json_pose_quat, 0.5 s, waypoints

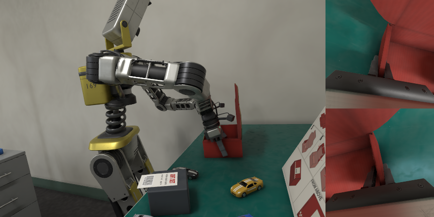R 436 -14 23, 31 -3 -95, -11 -99 0, 21. L 461 219 24, 52 -6 -85, -11 -99 1, 10. Base. Camera 365 -880 379, -19 97 -16, 98 17 -13
{"right": {"position": [0.436, -0.014, 0.023], "rotation": [0.009, 0.986, -0.055, 0.157], "gripper": 0.021}, "left": {"position": [0.461, 0.219, 0.024], "rotation": [0.018, 0.961, -0.052, 0.269], "gripper": 0.010}, "base": [0.000, 0.000, 0.000]}

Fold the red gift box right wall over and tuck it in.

{"right": {"position": [0.440, -0.021, 0.020], "rotation": [0.009, 0.985, -0.054, 0.162], "gripper": 0.006}, "left": {"position": [0.459, 0.221, 0.011], "rotation": [0.019, 0.958, -0.051, 0.281], "gripper": 0.009}}
